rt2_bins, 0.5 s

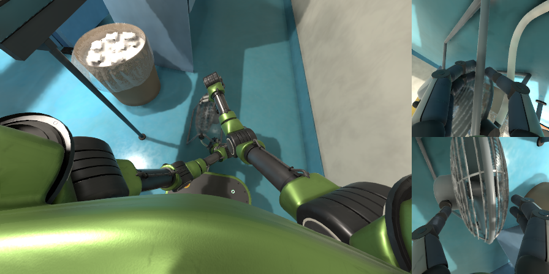R 644 73 338, 9 35 -93, -5 94 34, 107, tips 0 -63 145, 12 62 146, -12 62 146. L 485 22 128, 71 22 -66, -60 69 -42, 14, tips 0 16 145, 12 -15 147, -12 -14 147. Camera 92 10 1079, 41 6 -91, 16 -99 0

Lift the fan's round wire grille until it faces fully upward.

0 128 127 126 127 128 129 38 128 128 128 128 128 128 128 128 128 128 128 128 128 128 128 255 128 115 122 128 136 124 128 138 124
